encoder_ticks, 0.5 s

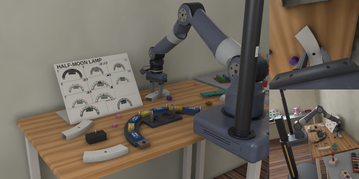R joints 2 67 58 0 55 -103, 640 -17 16, 0 1 -100, 98 20 0, 44. Torso joints 580. Base. Camera -697 984 612, 80 -51 -32, -55 -84 -1
2069,2806,2712,2052,2677,872,44,580,0,0,2048

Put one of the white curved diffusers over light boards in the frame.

2064,2741,2733,2052,2721,869,41,581,0,0,2048
